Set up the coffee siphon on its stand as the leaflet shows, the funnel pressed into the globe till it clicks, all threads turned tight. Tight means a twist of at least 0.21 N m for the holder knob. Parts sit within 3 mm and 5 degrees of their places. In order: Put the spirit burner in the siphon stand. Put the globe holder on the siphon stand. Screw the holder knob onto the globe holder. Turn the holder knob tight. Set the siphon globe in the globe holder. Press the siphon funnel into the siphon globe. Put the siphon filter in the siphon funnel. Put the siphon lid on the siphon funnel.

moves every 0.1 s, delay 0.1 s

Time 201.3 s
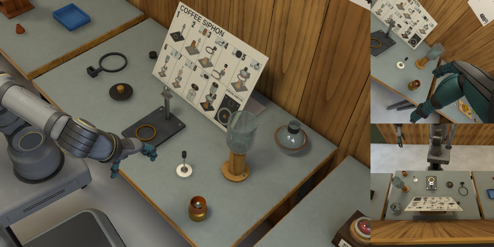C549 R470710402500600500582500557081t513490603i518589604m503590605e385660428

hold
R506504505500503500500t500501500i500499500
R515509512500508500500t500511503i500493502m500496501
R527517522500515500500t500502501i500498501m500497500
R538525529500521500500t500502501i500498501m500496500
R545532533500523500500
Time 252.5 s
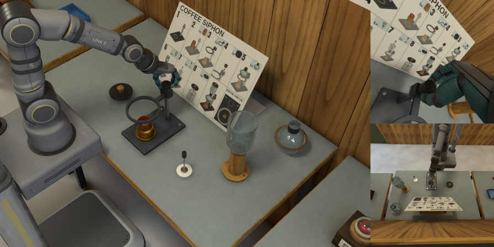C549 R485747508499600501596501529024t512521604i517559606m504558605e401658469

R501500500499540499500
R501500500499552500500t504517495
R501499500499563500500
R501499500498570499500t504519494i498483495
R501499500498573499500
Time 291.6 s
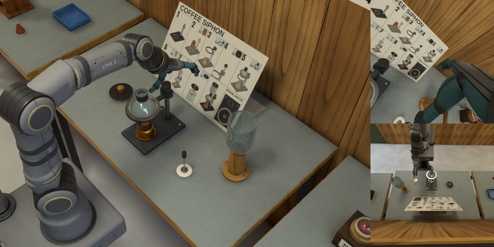C549 R495715476500600500585500553081t513469589i518610590m503611591e424658400

R563502469
R563506471
R563510473500501499500
R563515474
R561519475e545514499
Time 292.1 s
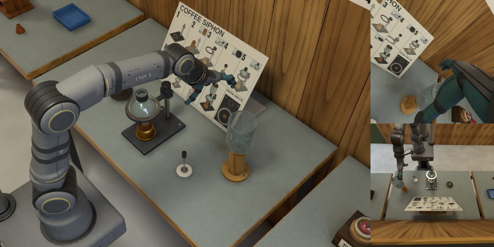C549 R520716464499600500586501551081t513469589i518610590m503611591e437660402

R554521477
R543520481
R529516487
hold
hold
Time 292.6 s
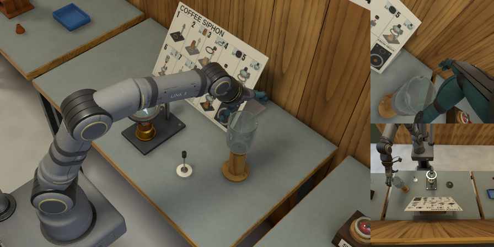C549 R541723455500600500586500551081t513469589i518610590m503611591e452665401

hold
hold
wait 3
R499500501
hold
hold
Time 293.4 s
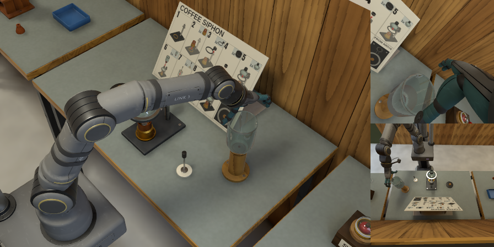C549 R542724455500600500586500551081t513469589i518610590m503611591e453666401

hold
hold
R500510501t500505505i500494505m500494505
R499519502t500510508i500489509m500488509
R499527502t500511508i500488509m500488509
R499527501499500500500t500509506i500488508m500487508
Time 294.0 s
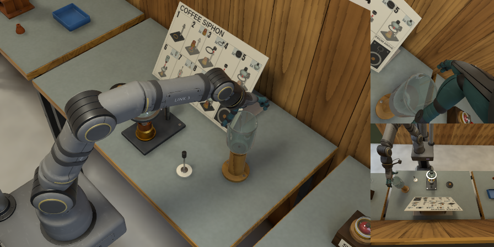C549 R542727455500600500586500551081t513474594i518603595m503604597e453666402

R500519500i500487507m500488507
R500511500t500504502i500488506m500488505
R500504500t500504502i500489504m500488503
Rt500506503i500491502m500490501
Rt500507504i500504499m500495500
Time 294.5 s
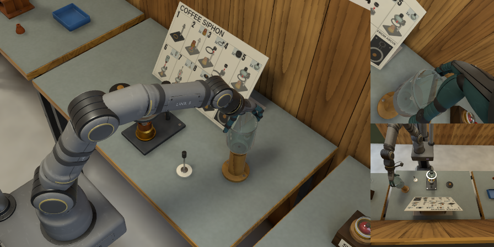C549 R542733456500600500586500551081t513484600i518586605m503586605e454667402

Rt500507503m500497500
Rt500501500i500496501m500499500
Rt500513503i500482503m500493501
Rt500528503i499472502m500487500
Rt501541501i499472500m500483499
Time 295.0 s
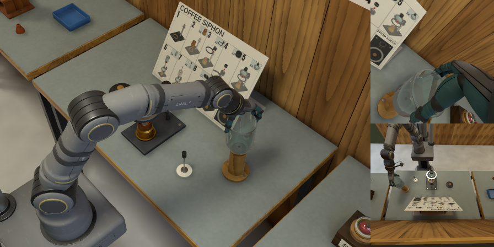C549 R541733455500600500586500551081t513489602i518582605m503582605e454667402

R500494500
R500482500t502539500i499474499m501483498
R500467500t502535501i499475500m501486499
R500455500t501525502i500480501m501489500
R500449500t500516502i500484501m501491500
R500447500t499513502i500486502m501492500
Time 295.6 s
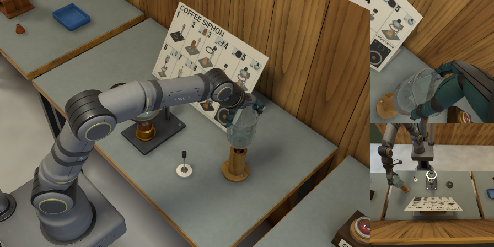C549 R541727456500600500586500551078t513492603i518583605m503583605e453666402

R500446501t499512502i499487502m500489500
R498444501t499511502m500489500
R490444506
R478445512500499500500m500490500
R464450521500497500500t499513502i499489501m501491500
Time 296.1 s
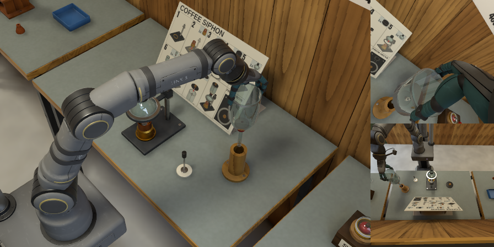C549 R541703456500600500586500551080t513490603i518583605m503582605e451665403

R453457527500495500500
R445465530500493500500
R441472531500491501500t499511502i500490501m500492500
R438477531500489501500t499509502m500493500
R437481531500487501500t498508501i500491501
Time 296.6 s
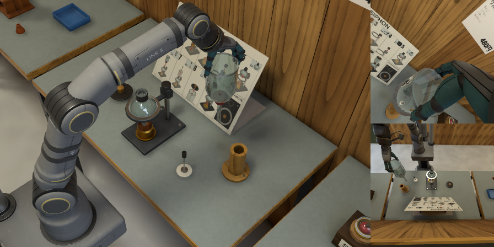C549 R523686466500600499582500557079t513491603i518583605m504582605e442662404

R436484531500485500500t498507501
R435487530500483500500i499492501
R434490530500481500500t499506501m501494500
R434492529500479501500t499505501i499493501
R434494529500477501500t499504501
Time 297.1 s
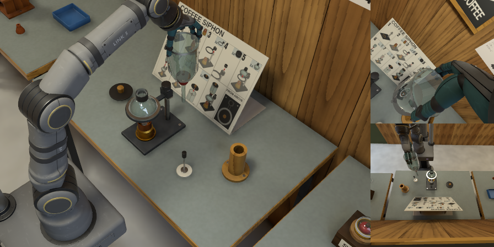C549 R499680477501600499571500571080t513491603i518583605m503583605e431659402

R435496529500476501500m500493500
R441498527500477500500t499504501
R451500522500480500500t499506501
R466500515501485501500
R482500508
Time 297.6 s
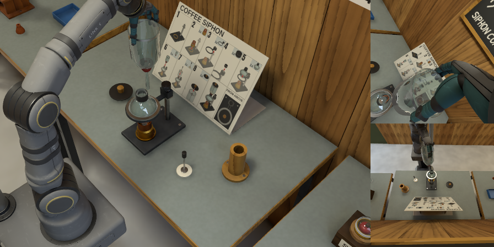C549 R473678488501600499546500589081t513489603i518583605m503582605e425659401

R493500504t499505501
R499500501500499500500t499504501m500495501
Ri500494502
Ri500494501m501494500
R501502500t499507501i500492501m501493500
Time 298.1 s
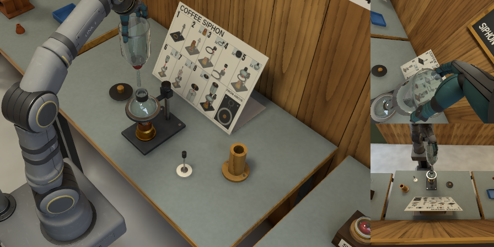C549 R467678491500600500536500593081t513489603i518583605m503583606e424659401

R499512500t500513502i499489501m501491499
R498523500500500499500t500514503i499488502m500491500
R498534500t500511502i499489502m500492500
R499541499t499507501i499491501m500494500
R500544499i499492501m500493500
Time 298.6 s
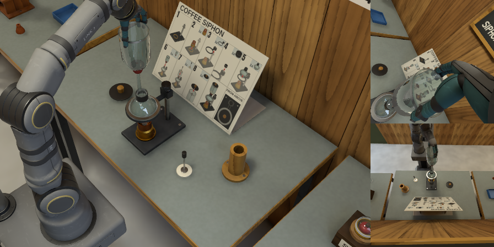C549 R466682491501600500536500593079t513490603i518582605m503582605e422658400

R500544499
R500538500
R500531500t499505501
R500524500
R500520499t499504501i500492501
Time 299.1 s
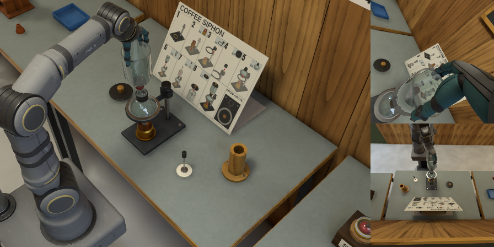C549 R466700491501600500536500593079t513491603i517583605m503583605e419658399

R501517499t499505501m501493500
R501514500
R501515500499500500500
R500518500
R499520500t501507502i500491502m500496501
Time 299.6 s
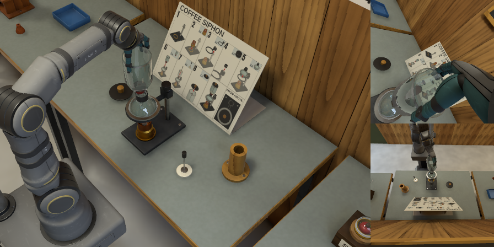C549 R466704491502600501536499593080t512490603i518583605m503582605e419658398

R499521501t501506501i500492501m500496500
R500523502
R500521500t502517503i499484502m501491500
R500519500t502530503i499475502m501485500
Rt502539501i499468501m501481500
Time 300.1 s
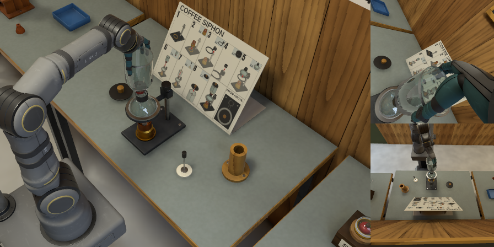C549 R466708491502600500536499593081t511490603i518585604m502585605e419658398

R499510501e498500503
R499504501t503534501i499470501m502483500
R499498501t502524502i499476502m502486500
R499493500t502515502i499482503m502488501
R500493500t501507502i499486503m502491501
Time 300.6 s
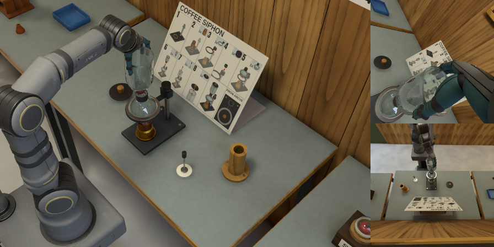C549 R466707491502600500536499593079t511494604i518585604m502586605e418659399

Rt500505501i499487503m501491501
Rt498507501
Rt498514502i498483503m501490500
Rt498517502i498481503
Rt499516502
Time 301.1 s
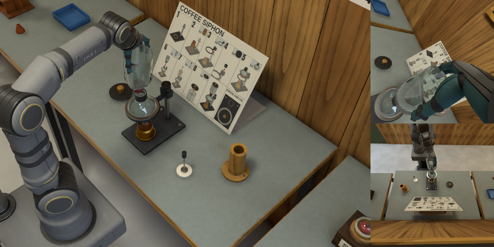C549 R466706491502600499536500593081t513491603i519587604m502586605e418658399

R500501500t499514502i499482503
R500505500t499512502
R500508500i499483503
R500511500
R501512500t499515502i498482503
R501513500
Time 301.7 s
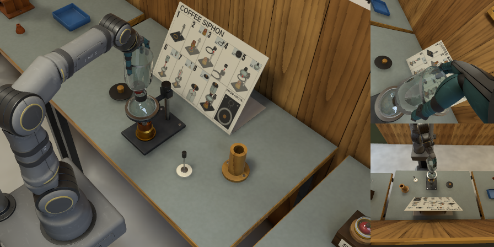C549 R466707491502600500536500593081t512492603i519587604m503586605e418658399

R500516500
R500519500t501514502m501489500
R500520500
Rt502512502i499482503
R500516501
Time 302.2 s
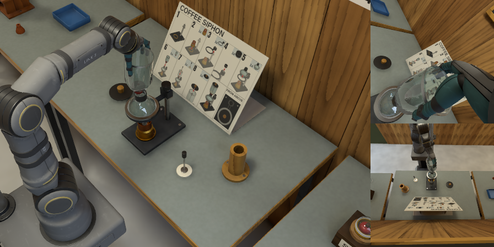C549 R466708491502600501536498593081t511493603i519587603m503586604e418658399

R500511501t501510502i499484503m501490501
R500506501t501509502
R500502500t501508501i499485503
R500497500t501509502
R500493500t500510502i499484503
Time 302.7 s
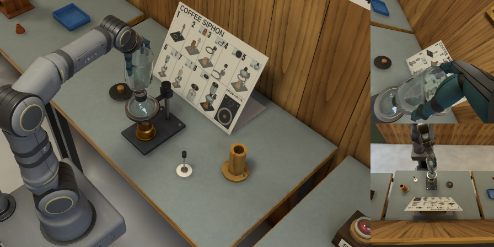C549 R466708491502600500536499593081t513492603i519587603m503586605e418659399

R500492500
hold
hold
hold
hold
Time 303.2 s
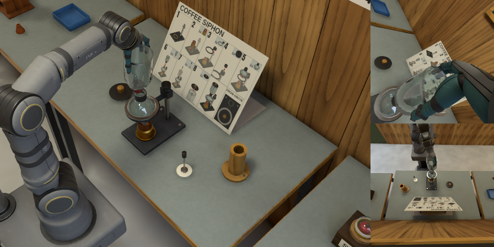C549 R466705491502600499536500593081t513491603i519586604m503586605e418658399

R500503500
R500506500
R500509500
R500510500
R501511500
R501511499t498511502i498486503
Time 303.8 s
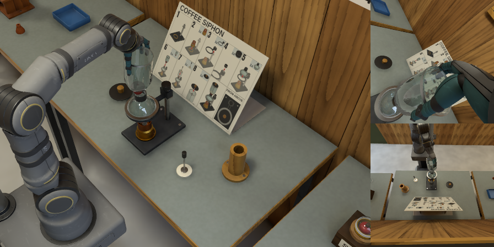C549 R466707491502600500536500593081t513491603i519586604m503586605e418658399

R501514500
R500517500
R500519500t501511502i499484503
R500521499
R500521499t502512502
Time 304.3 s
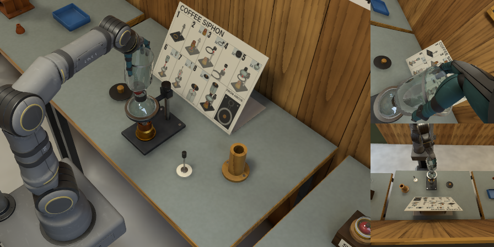C549 R466708491502600500537499593081t511491603i519587603m502586605e418658399

Rt501511502
R500515499t500508502
R499510498t500506501i499484503
R499506499t500506501i499485504m501491501
R499502498t500508502i499485504
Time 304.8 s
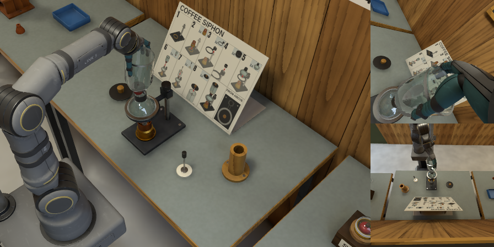C549 R466709492502600501536498593081t513493604i519587603m502586605e418658399

R500499499t500506501
R500495498t500510502i498482504m501490501
R500493499t500525502i498474503m501486500
R500490499t500533501i498469502m501483500
R500492499t500528502i498473502m502485500
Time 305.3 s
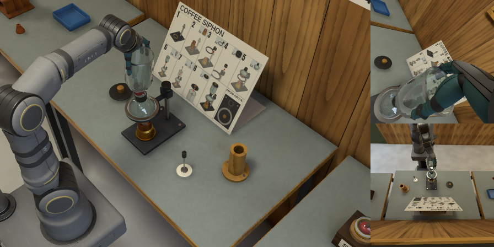C549 R466707491502600500536499593079t513494604i519586604m502585605e418659399

Rt500520502i498479503m502487500
Rt499514502i498484503m502489500
Rt499511502i498486503m502490500
Rt499509501
R501500500m502491500
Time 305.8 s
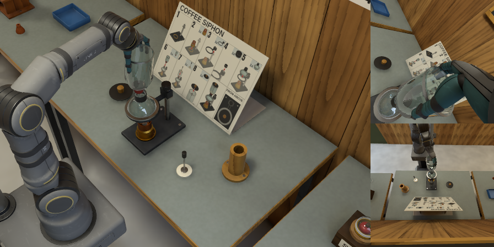C549 R466705491502600500536499593081t513493604i519586604m502585605e418658399

Ri498485503
hold
Rt499507501
R499500500500500500500i498486503
R498499500500500498500
R497499500501500496500t499508501i498485503m503491500
R495498500502500495500
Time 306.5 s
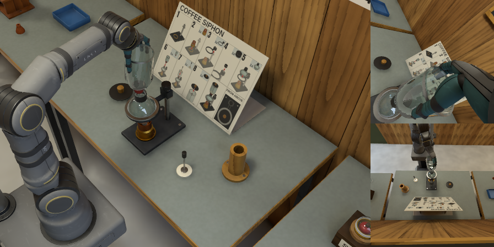C549 R466705491502600500536499593080t513494604i519587604m502586605e418658399

R495498500502500494500
R496499500502500495500
R497499500502500496500
R499500500501500498500
hold
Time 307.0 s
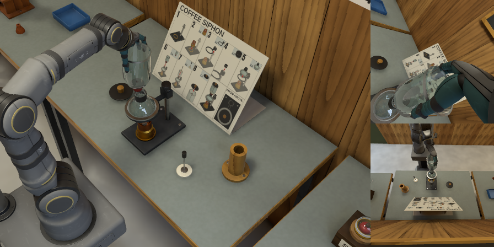C549 R464705492510600503536494593080t514494604i519587604m503586605e414659397

hold
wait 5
R501503500500500498500
R501506500500500497500
R501507500500500495500t497509501m501491500
R501507500500500496500
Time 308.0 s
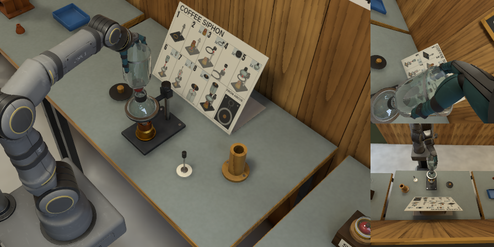C549 R465705492512599503536493593080t514494604i519587604m503586605e413659397

R501505500500500497500
hold
hold
hold
R500506499
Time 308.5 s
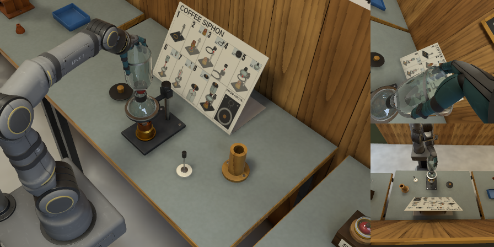C549 R465707492516599503535491593080t514494604i519587604m503586605e413659397

R500511499
R500514499
R500513500
R500512500
R500511500
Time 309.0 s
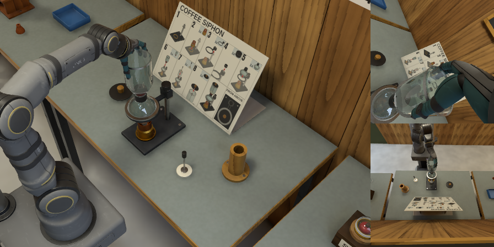C549 R465711491516599503536491593080t514494604i519587604m503586605e413659396

R500511500
R500511500
R500514500
R501516500
R501516500499500501500t500508501i498484503m501491500
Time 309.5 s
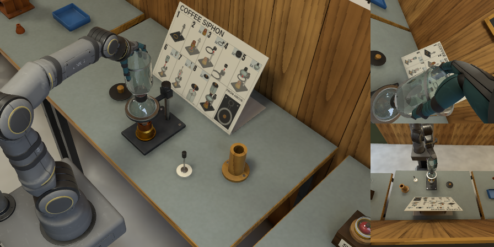C549 R464713491516599504536491593080t513494604i519588603m503586605e413659397

R501514500
R501508500
R501501500t501506501i499485503
R501495500t501505501i499486503m501492501
R501491500t500504501
R501490500i499487503
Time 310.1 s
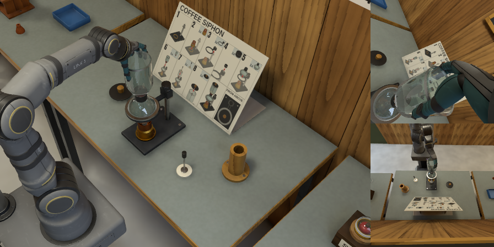C549 R465713491515599503536492593080t513494604i519587603m502586605e413659397

Rt498506501
Rt498509502i499487503m501492500
Rt498510502i498486503
hold
Rt499512502
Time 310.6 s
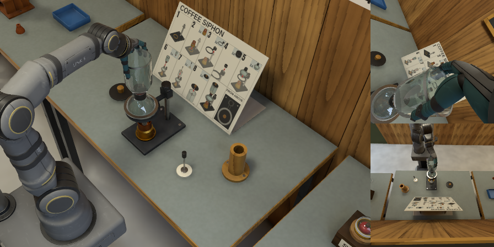C549 R465710492515599503536492593081t513492603i519586604m502585605e413659397

Rt499513502i499485503m501492500
R501501500
R502503500500500499500
R503505501
R502505501500500498500
R502504501
R501503500
R501503500
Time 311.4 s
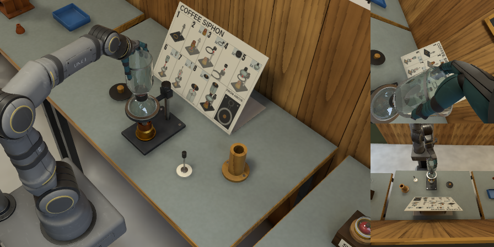C549 R465712492516599503535491593080t513493604i519587604m503585605e413659397

hold
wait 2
R500502500t499506501i499492502m501496500
R500502500500499500500t500501500i500500501m500500501
Rt500499500i500501500m500501500
Rt500498500i500500501m500501500
